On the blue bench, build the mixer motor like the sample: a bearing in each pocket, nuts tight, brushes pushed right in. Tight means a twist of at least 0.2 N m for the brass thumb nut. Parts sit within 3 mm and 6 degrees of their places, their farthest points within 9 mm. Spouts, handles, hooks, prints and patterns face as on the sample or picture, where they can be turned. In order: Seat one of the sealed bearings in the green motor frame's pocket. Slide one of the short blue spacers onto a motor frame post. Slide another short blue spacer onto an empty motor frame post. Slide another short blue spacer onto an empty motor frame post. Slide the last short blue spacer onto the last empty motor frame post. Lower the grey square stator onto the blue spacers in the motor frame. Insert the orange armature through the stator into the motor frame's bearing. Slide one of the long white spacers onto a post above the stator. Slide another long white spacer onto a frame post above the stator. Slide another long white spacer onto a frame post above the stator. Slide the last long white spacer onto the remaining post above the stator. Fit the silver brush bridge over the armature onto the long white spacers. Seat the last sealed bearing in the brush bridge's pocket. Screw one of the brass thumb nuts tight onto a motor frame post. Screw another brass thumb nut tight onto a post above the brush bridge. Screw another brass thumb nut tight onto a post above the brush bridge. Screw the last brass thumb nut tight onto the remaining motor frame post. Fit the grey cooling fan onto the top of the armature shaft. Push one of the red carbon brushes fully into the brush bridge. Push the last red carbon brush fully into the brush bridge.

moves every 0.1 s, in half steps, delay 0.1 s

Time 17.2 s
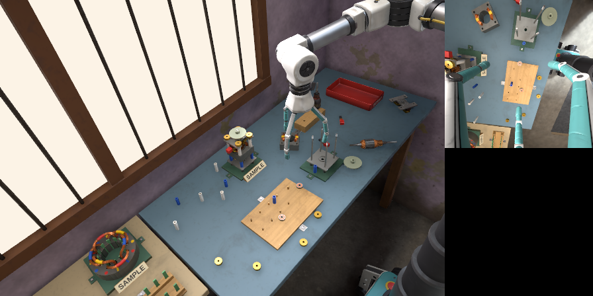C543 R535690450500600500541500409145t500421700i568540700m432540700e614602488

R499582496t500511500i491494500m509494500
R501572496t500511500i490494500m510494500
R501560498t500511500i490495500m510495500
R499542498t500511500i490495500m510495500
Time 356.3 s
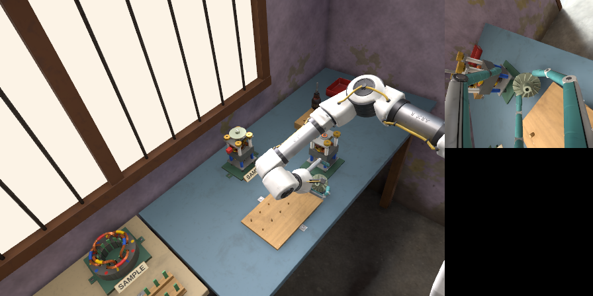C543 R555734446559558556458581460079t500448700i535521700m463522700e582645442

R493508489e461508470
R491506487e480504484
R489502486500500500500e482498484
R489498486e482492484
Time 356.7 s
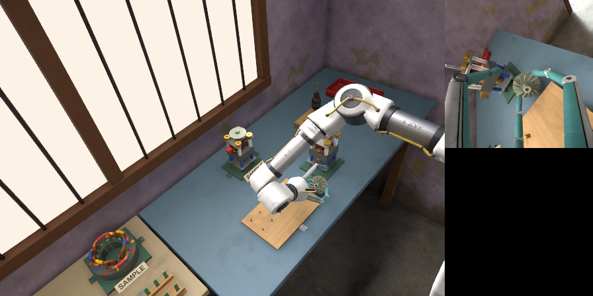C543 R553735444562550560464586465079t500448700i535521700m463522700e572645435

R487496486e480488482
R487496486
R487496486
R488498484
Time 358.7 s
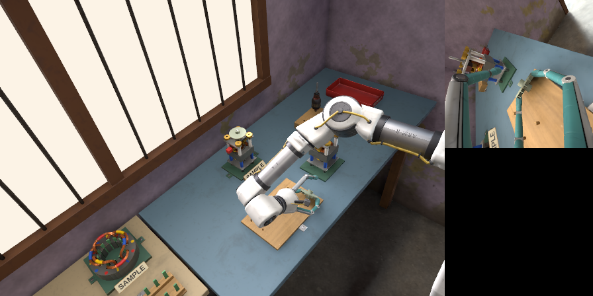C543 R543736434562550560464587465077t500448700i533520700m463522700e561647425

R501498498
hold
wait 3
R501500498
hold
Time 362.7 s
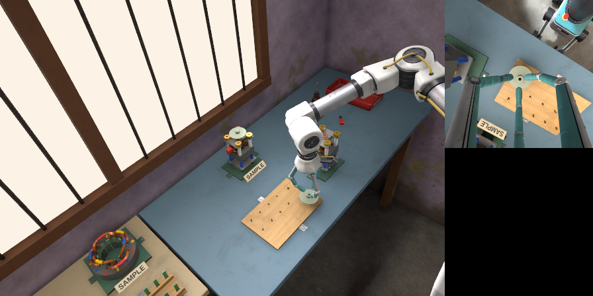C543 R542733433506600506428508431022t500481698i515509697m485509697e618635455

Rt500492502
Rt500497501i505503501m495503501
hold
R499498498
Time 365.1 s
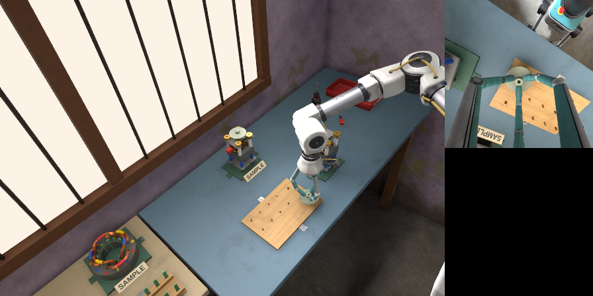C543 R541740433500600500428500430019t500484699i514508698m486508698e622640456

R501484496t500502500i497498500m503498500
R502466501t500506498i494496498m506497498e511480499
R507442511t500511496i488493495m512493495
R513424527t500514495i483491493m517490493
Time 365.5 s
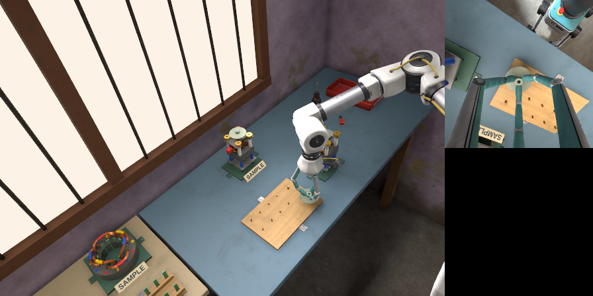C543 R542738433500600500428500430015t500487699i512507699m488507699e623639456

R526408547
R533400566i485490494
R540392576
R543392581m515490494
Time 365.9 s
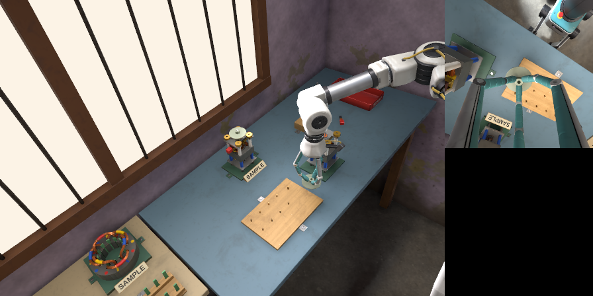C543 R545723440500600500428500430012t500488699i510507699m489507699e631633456

R542392583
R544394584
R545404588e545476490
R548414591
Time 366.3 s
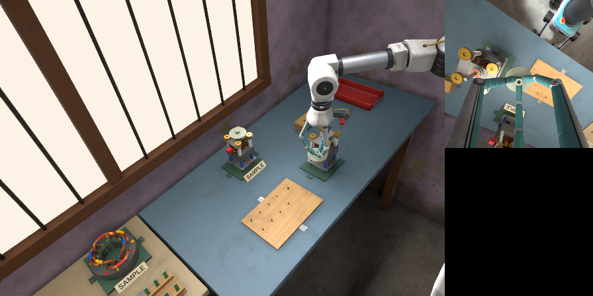C543 R553705455500600500428500430012t500488699i511507699m489507699e642628455

R545432586
R540448576
R529466557501500498500
R522480540
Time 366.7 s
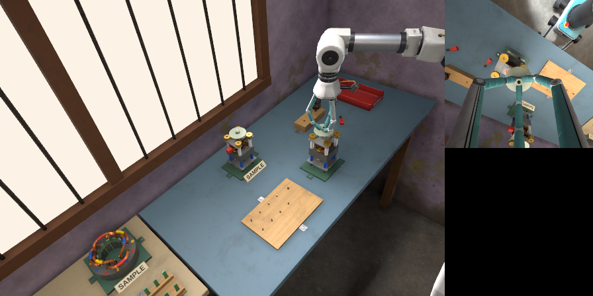C543 R561692471500600500428499430012t500488699i511507699m489507699e648625453

R511490520
R504496507
hold
hold
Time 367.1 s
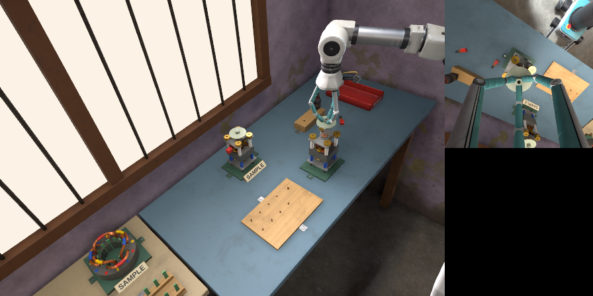C543 R564690476500600500428500430012t500488699i511507699m489507699e649625453

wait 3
R499496496
hold
Ri486490494m514489494
hold
hold
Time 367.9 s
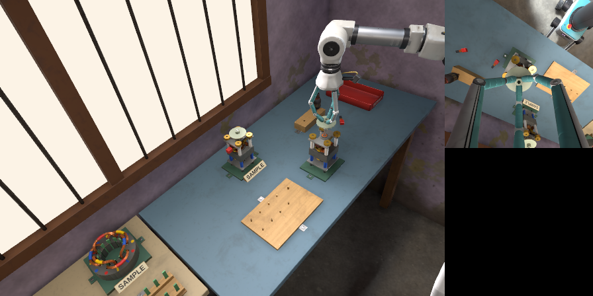C543 R563690476500600500428500430012t500488699i511507699m489507699e649625453

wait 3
R497504495
R495510494499500502500
R495516494
R497516495
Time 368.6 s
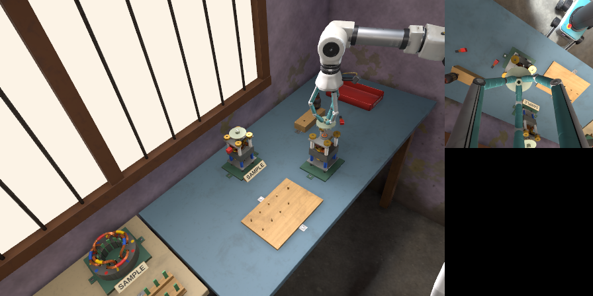C543 R563691476500600500428500430012t500488699i511507699m489506699e649626453

R499518496
R499518496
R501516496
hold
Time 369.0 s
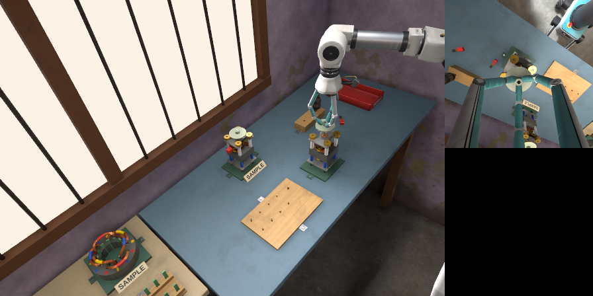C543 R563694476499600500428499430012t500488699i510506698m489506699e649627454

R499508498500500500500
R499508498
hold
R501510496i487489494
R501520496
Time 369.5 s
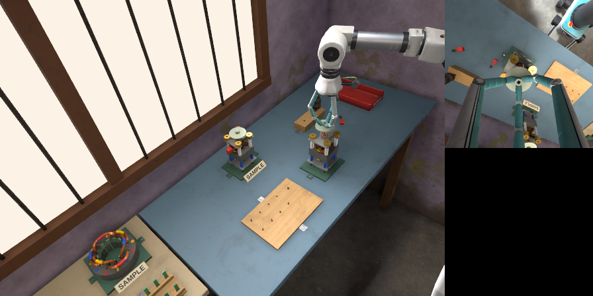C543 R563694476499600500428499431012t500488698i510506698m489506699e649627454

R501530496
R501538496
R501544496
R501544498
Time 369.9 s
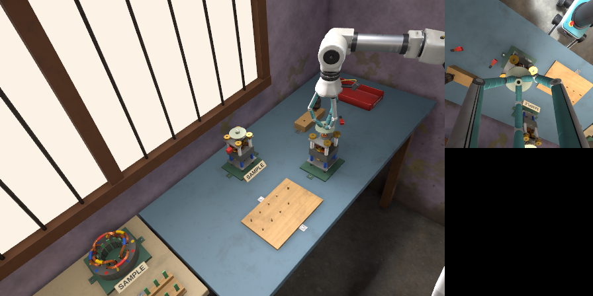C543 R563697476499600500428499431012t500487698i511506698m489506698e649628454

R501542498
R501538498
R501534496e504508501
R501528496
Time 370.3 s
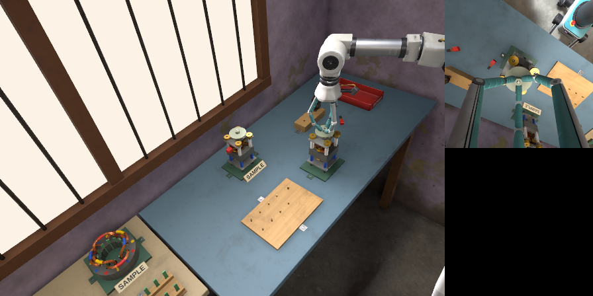C543 R562701476499600500428499431012t500487698i511505698m490506698e649630454

Ri485492494m515492494
hold
hold
R501508498t500507498i492495497m508495497
R501494498t500501500i499499500m501499500
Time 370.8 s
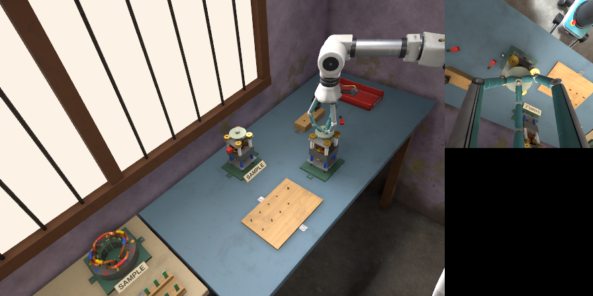C543 R563702476499600500428500431012t500487698i510506698m490506698e649629454

R501478498t500499500i501500500m499500500
R501462496500496500500t500498500i501500500m499500500
R504448499501478502500t500498500i501500500m498500500
R507450504501456502500t500496500i503502500m496502500
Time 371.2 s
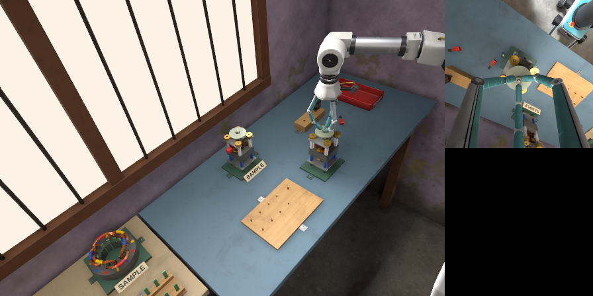C543 R563698476499600500429500429015t500485698i512506698m488506698e649629454

R509466511503432503500t500495501i506503501m494504501
R511484514503414503500t500495501i505503501
R512496516503404503500i504503501e517510499
R511500518503400503500m498501500e513510500
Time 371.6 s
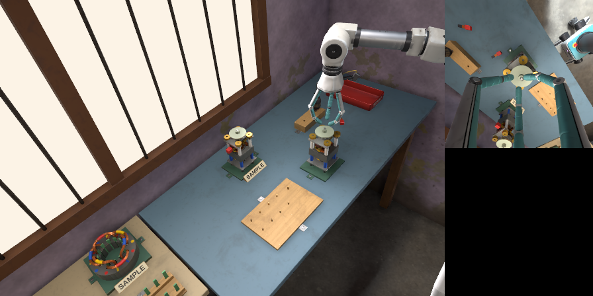C543 R564693479497600501464500407028t500479699i517509699m482510699e651628454

R511500518505398504500t500499500e513510500
R509500517505398504500e515514500
R511500518505398506500e515514500
R511502518505398504500
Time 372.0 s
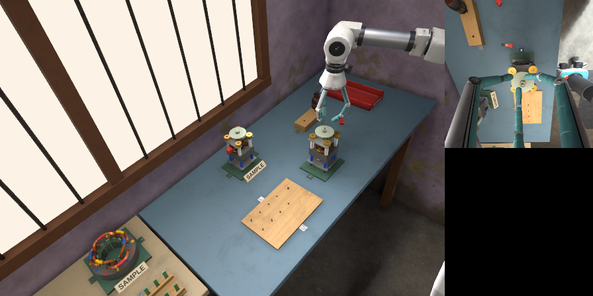C543 R566693482495600500524502403031t500478699i519511699m481511699e654629453

R511506518505398504500
R511508518505398504500
R511510518507398504500
R511514518509398505500
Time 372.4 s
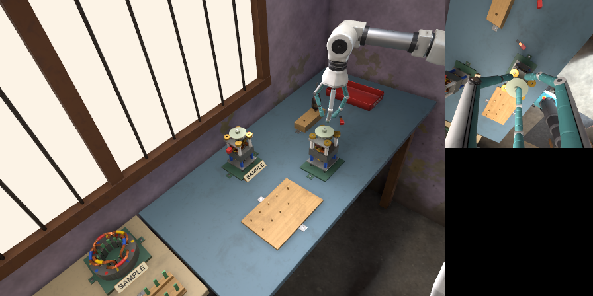C543 R568695486492600499575505434031t500478699i519511699m481511699e655632453

R511516518509398505500e513516500
R511514518509400505500e511510499
R511516518511400505500
R511514518513400506500
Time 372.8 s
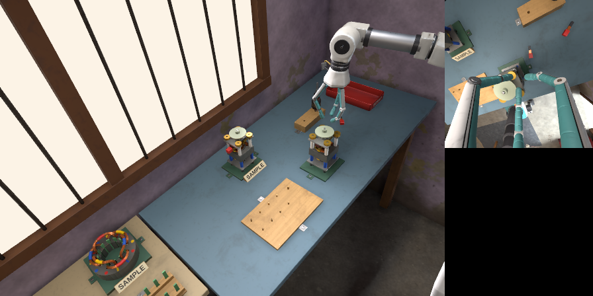C543 R570698490490600499599510490031t500478699i519511699m481511699e657634453

R511516518513398506500
R511516518513398506500
R511520518513398504500
R511526518513400504500
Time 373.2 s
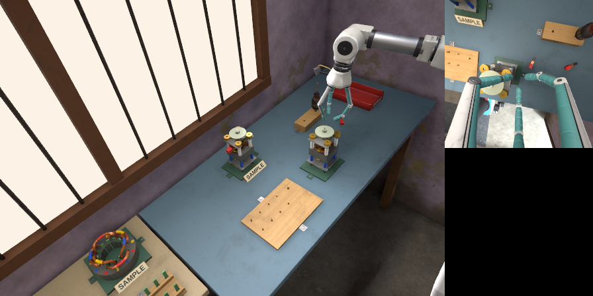C543 R571701493487599499586512549031t500478699i519511699m481511699e660637453

R511540518513400504500e506518502
R511560518513400504500e508522500
R511582518515400505500e511530499
R511598518517400505500e511536499
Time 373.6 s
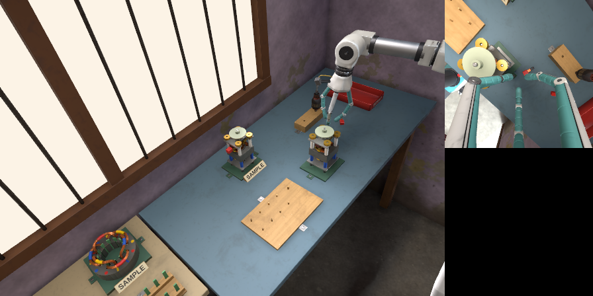C543 R573709497485599499542507590031t500478699i519511699m481511699e661640453

R511606518517400507500
R512606516517402507500
R510598515515410505500
R509584513513422504500
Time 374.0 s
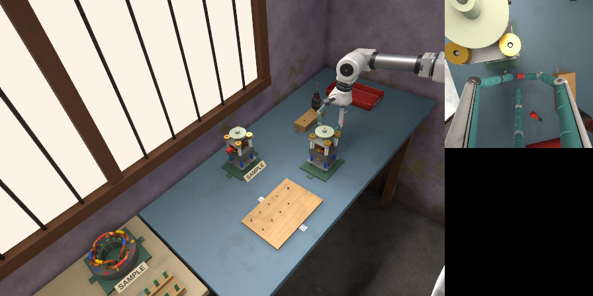C543 R575728501483598499484499599031t500478699i519511699m481511699e663646453

R506562508512442503500
R505542504508460502500
R502520501506478502500
R500506500
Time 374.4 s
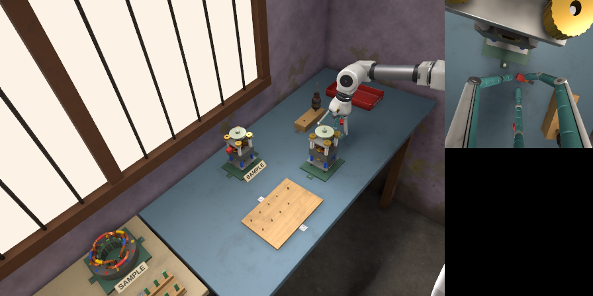C543 R576739503481598498452492587031t500478699i519511699m481511699e662651453

hold
hold
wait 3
R497510495
R493524494
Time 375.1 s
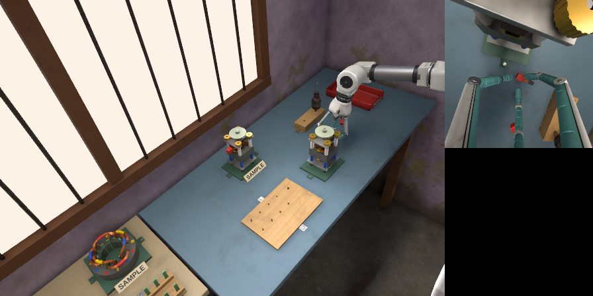C543 R576740503481598499450491586031t500478699i519511699m481511699e662652453

R492536493499500502500
R493532496
R495520496
hold
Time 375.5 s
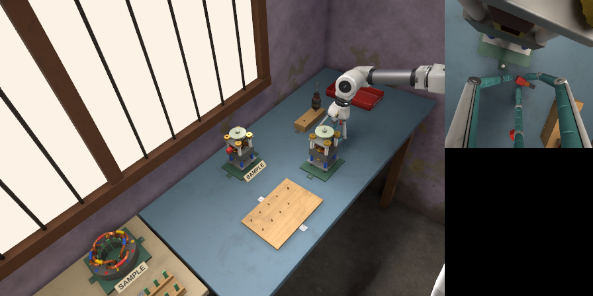C543 R575745503481598498450491586031t500478699i519511699m481511699e661654454

hold
hold
hold
Rt500503501i497498501m503499501
hold
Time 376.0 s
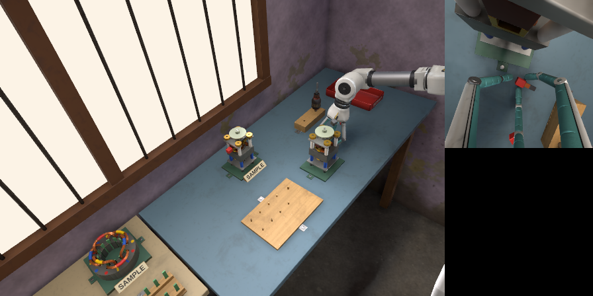C543 R574746503480598498450491586031t500478699i519511699m481511699e661654454

Rt500503501i496498501m504498501
R501498496t500505499i495497499m504498500
Rt500506499m504497500
Rt500505500i496498499m504497500
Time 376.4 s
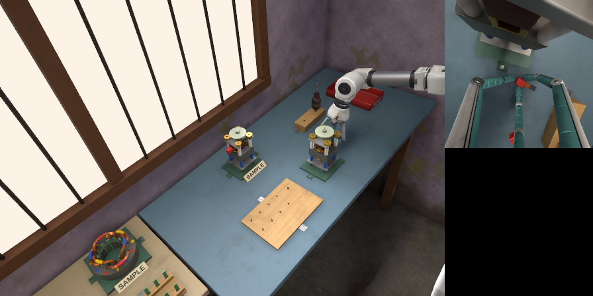C543 R575746503480598499450491586021t500484700i514508700m485509700e661654454

Rt500504500i494497499m505497500
Ri493498498m506496498
Rt500504499i492498498m507496498
Rt500506498
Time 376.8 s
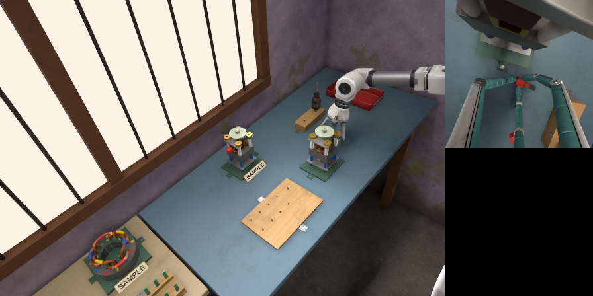C543 R575746503480598499450491586017t500487700i513507700m486508701e661654454

Rt500507498i491499498m507496498
Rt500507497m505497498
hold
R501496498t500506498
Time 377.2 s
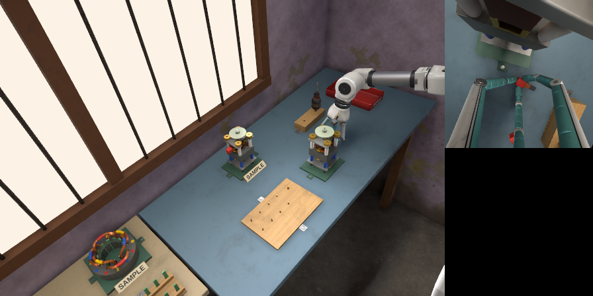C543 R575746502480598499450491586016t500490699i513509700m485508701e661654454

R502482499
R505464497
R503434490500504500500
R497410482501512498500
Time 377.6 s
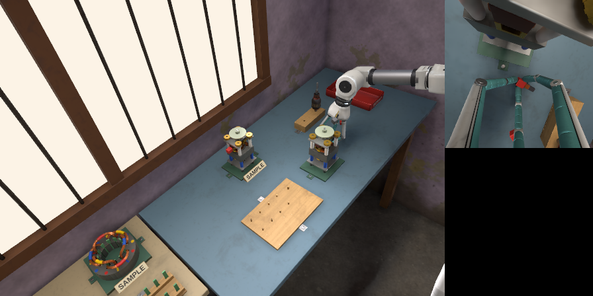C543 R575743503480598499450491586015t500491699i512510700m484508701e661654453

R488384471499522496500e509460498
R478368462499530496500e500450500
R471358456499534496500
R469354451499536496500
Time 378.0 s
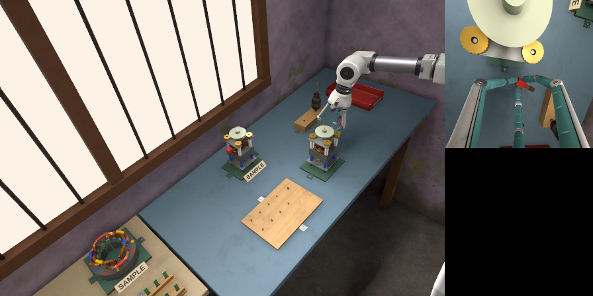C543 R573724498482598501462492592015t500491699i511510700m484508701e664647453

R464362444499542496500
R455374434502552494500
R443402417502568494500
R432432399504584495500e446456507
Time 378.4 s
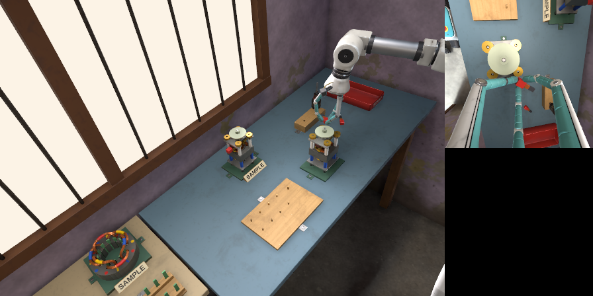C543 R566701489485599506488492599015t500491699i511510700m484508701e661639453

R425472386505594497500e433458507
R421504385508596500500
R427538389508590502500
R434564399507582504500
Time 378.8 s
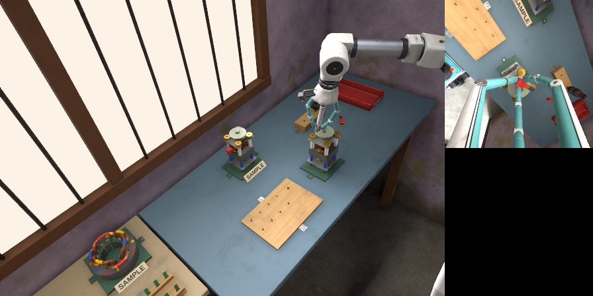C543 R554696471493598516541488590015t500491699i511510700m484508701e649631454

R451584425505562504500
R469588451505540504500
R485574473503522503500
R494552484501512502500t500496501i500494498e488514505
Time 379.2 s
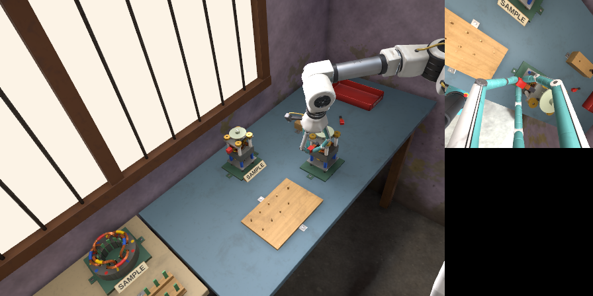C543 R546710459498598521570486570015t500491699i511510700m484507701e636632456

R496526493t500494502i500493498m506497498e496504501
Rt500494502i499493498e500500500
Rt500498501i495496498
Rt500503500i493500499m504498499
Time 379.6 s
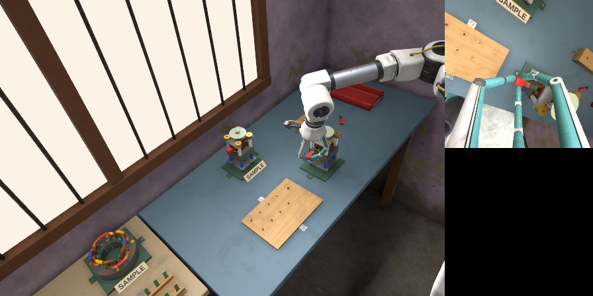C543 R545716458498598522572487568017t500485701i515503699m486506700e633633456

Rt500504499i492502499
hold
hold
hold
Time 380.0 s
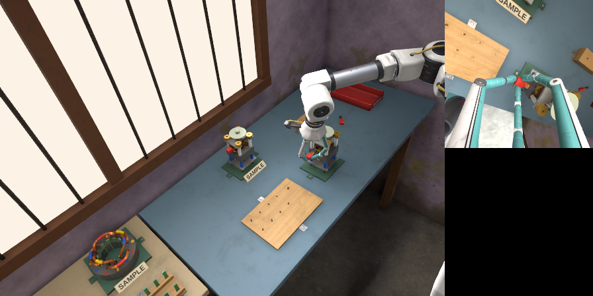C543 R545716458498598522572487568016t500487700i512506700m485505700e634633456

hold
R501498502494506498500
R503496509487510496500
R506496514485512495500
R506496514488508497500
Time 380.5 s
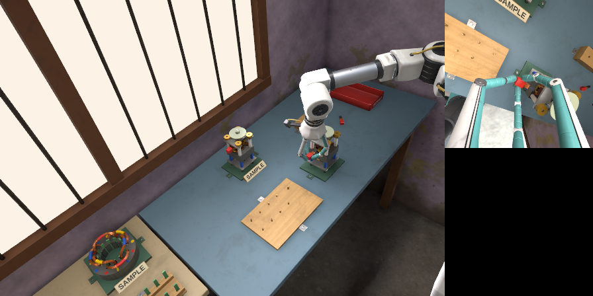C543 R545716459499598519574488566016t500487700i512507700m485505700e633634456

R509498511
R510498507
R509498505
Rt500505498i499501500
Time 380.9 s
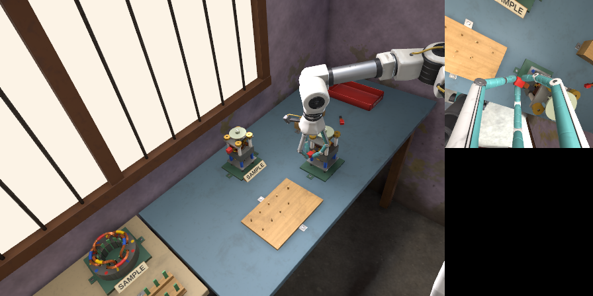C543 R547715461501599513576491564016t500486701i512506700m485504700e634635456

Rt500508498i498503500m506499499
Ri497505500
Rt500508497m505498498
Rt500508497i495503499m505498498
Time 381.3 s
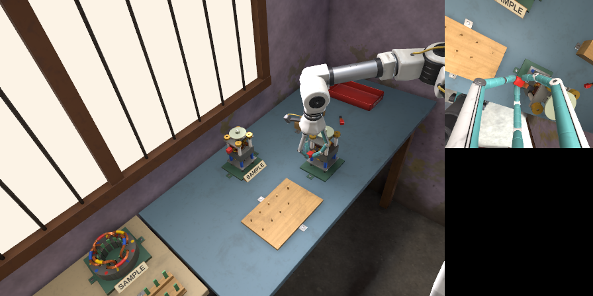C543 R547715461501599513576491564017t500486701i513507700m485503700e635635456

R499500496i494501498
R496500493
R493498489
R491498487
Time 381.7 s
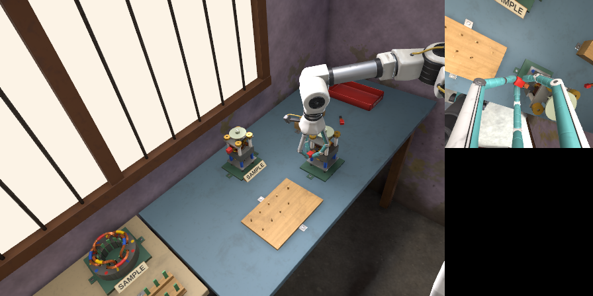C543 R546716461501599513576491564016t500487700i512509700m485504700e634635456

Rt500501500i500495500
R494498492t500500501i500493500
Ri498492499
Ri497493498
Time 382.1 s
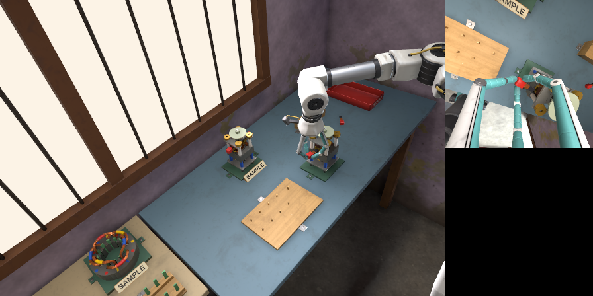C543 R545716460501599513576490564016t500488700i513507700m485504700e633635457

Rt500504499i495495498
Rt500506498i493498498
hold
hold
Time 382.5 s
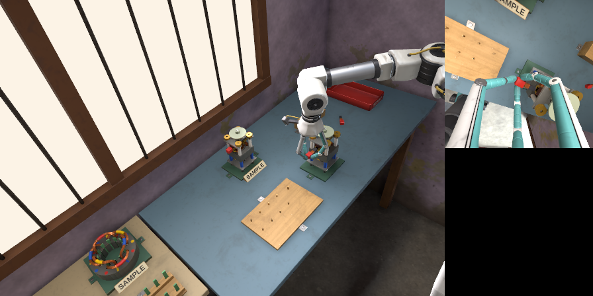C543 R545716459501599513576490564014t500488700i513504700m485504700e633635456

hold
R502498499496496499500
R506498502494494500500
R507498506494494500500
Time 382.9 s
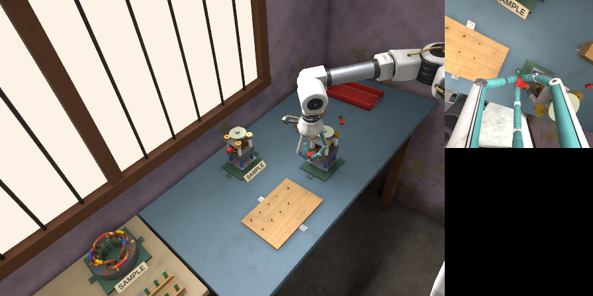C543 R545716459501599513576491565014t500489700i512505700m485504700e632635456

R508498507
R509496505498498499500
R509498505
Rt500501499i499504500
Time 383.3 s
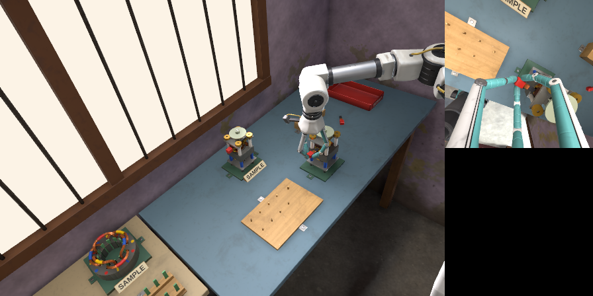C543 R546716461501600510574493567014t500488700i512504700m484503700e634636457

Rt500503498i499506500
Rt500505498m505498498
Rt500508498i498504500
Rt500507498i497501499
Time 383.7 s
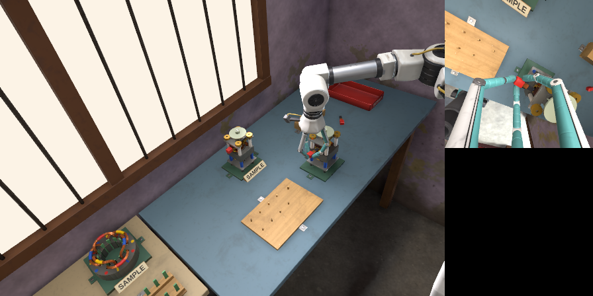C543 R547716461501600510574493567017t500486700i513509700m485501699e635636457

Ri496499498m505498498
R499498496
R496498493
R491496489
